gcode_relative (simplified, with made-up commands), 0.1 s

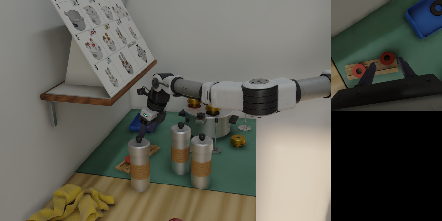R 938 47 72, 35 -7 -94, -17 -98 1, 62. Base. Camera 466 1092 633, 33 -86 -38, -94 -35 -1

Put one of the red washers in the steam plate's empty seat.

G91 G1 X3.0 Y-0.1 Z-11.1
